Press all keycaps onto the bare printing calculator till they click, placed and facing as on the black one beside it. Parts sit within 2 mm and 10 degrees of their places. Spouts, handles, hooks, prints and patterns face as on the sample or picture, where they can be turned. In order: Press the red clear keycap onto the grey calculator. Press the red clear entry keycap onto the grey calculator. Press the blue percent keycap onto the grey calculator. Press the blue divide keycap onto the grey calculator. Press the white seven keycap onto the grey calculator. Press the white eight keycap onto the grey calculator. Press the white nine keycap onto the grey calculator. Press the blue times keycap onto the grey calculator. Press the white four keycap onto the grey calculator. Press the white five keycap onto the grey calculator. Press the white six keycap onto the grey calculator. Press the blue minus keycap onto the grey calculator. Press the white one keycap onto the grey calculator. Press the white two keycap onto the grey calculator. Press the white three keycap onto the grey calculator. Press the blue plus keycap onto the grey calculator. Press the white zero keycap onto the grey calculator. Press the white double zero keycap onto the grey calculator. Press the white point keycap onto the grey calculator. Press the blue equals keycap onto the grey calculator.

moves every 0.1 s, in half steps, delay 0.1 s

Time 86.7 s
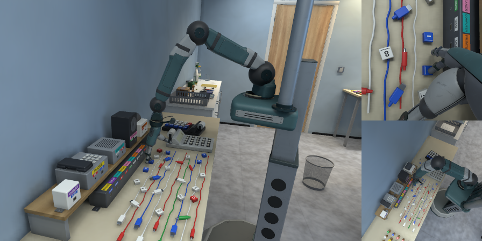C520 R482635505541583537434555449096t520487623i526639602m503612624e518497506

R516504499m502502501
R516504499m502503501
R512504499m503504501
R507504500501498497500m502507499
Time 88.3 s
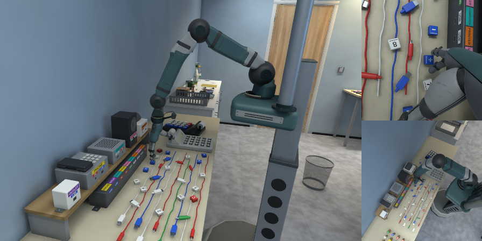C520 R485631510546580539439560448096t520487623i526639602m504613624e519494509

R502508496500508500500
R503514491500512500500
R502522492
R501524497
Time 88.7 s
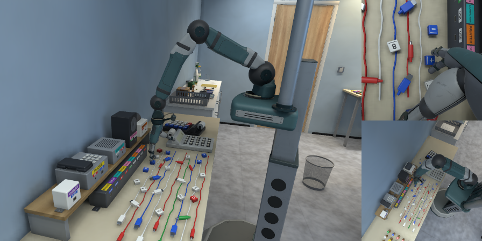C520 R486634508548580536436560452096t520487623i526639602m504613624e518496508

R498516504500492500500
R494506509500480500500
R482500517500454500500
R472498523500430500500
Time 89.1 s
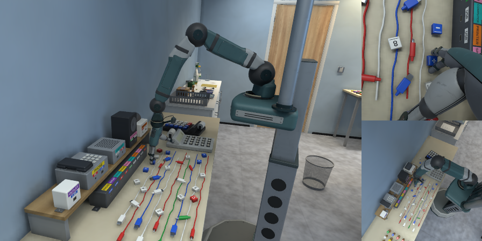C520 R484636510541580544445560442096t520487623i526639602m504613624e517499509

R464500522500420500500
R465500516500422500500
R473500511500442500500
R483500504500466500500m500501501
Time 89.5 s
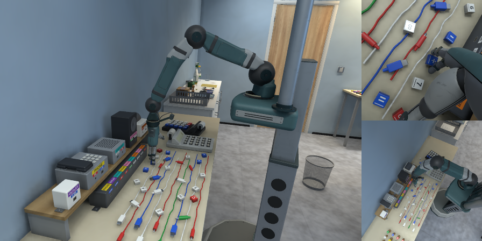C520 R476636514513580559482560422096t520487623i526639602m504613624e516501509

R494500502500486500500m500501500
Rm500501500
hold
hold
